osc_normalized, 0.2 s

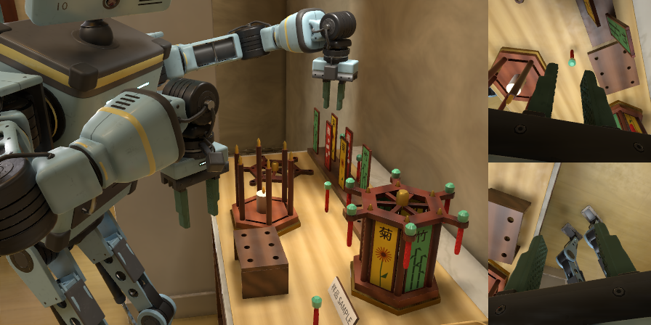R 411 -218 266, 0 0 -100, -48 -88 0, 52. L 545 370 306, -1 0 -100, 99 -16 -1, 26. Base. Camera 744 -874 683, -32 86 -40, 94 34 -3

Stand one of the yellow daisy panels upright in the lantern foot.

[0.000, 0.000, 0.000, 0.000, 0.000, 0.000, 0.06, 0.064, 0.133, -0.074, -0.005, -0.003, 0.215, 0.53, 0.000, 0.000, 0.000]
